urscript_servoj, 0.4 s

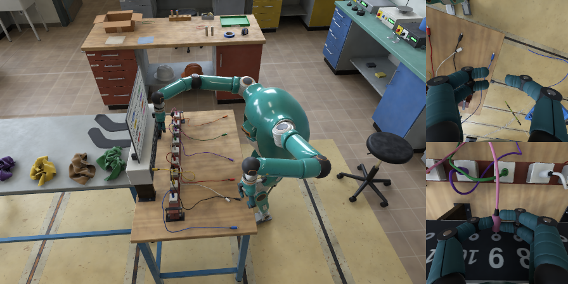R joints 112 49 -72 59 94 -96 -44, 640 -192 192, 2 0 -100, 19 98 0, 7, tips 0 -13 129, 12 11 130, -12 10 130. L joints 99 113 -63 101 110 -100 -75, 395 488 270, 0 0 -100, 2 100 0, 24, tips 0 21 129, 12 -20 130, -12 -20 130. Torso joints 418. Base. Camera 749 1076 1300, -23 -67 -70, -94 33 -1
servoj([1.9495, 0.8518, -1.2534, 1.0330, 1.6346, -1.6798, -0.7641]) # right
rq_move(241) # right
set_thumb([0.000, -0.013, 0.129]) # right
set_index([0.012, 0.011, 0.130]) # right
set_middle([-0.012, 0.010, 0.130]) # right
servoj([1.7260, 1.9705, -1.1058, 1.7666, 1.9195, -1.7473, -1.3158]) # left
rq_move(206) # left
set_thumb([0.000, 0.021, 0.129]) # left
set_index([0.012, -0.020, 0.130]) # left
set_middle([-0.012, -0.020, 0.130]) # left
set_torso([0.418])
set_base([0.000, 0.000, 0.0000])

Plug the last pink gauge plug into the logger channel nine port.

servoj([1.9559, 0.8173, -1.2563, 0.9463, 1.6245, -1.6804, -0.8166]) # right
rq_move(255) # right
set_thumb([0.000, 0.001, 0.120]) # right
set_index([0.012, -0.001, 0.123]) # right
set_middle([-0.012, -0.002, 0.123]) # right
servoj([1.7263, 1.9693, -1.1056, 1.7660, 1.9191, -1.7478, -1.3152]) # left
rq_move(207) # left
